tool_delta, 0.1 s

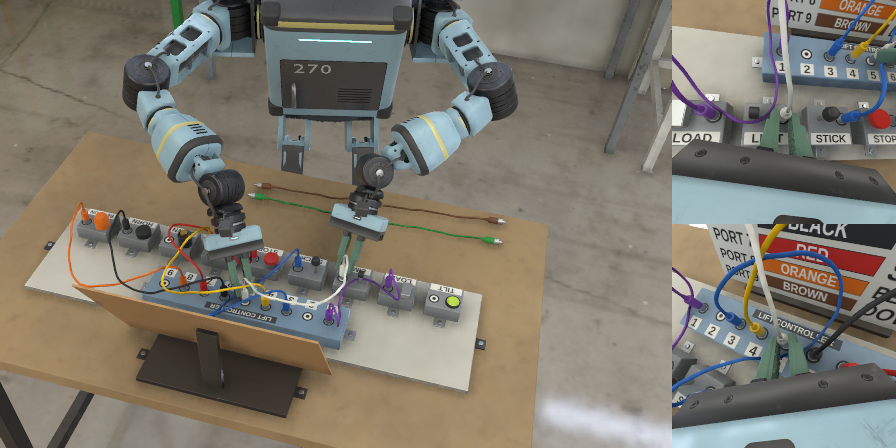R -139 1157 964, 23 75 -62, -94 0 -35, 13. L 67 1160 1037, -26 76 -59, -91 1 41, 13. Base. Camera 1234, 3 71 71, 100 -4 0

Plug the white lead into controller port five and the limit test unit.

R489500511500497500487 L491500510500498500487 B500500500
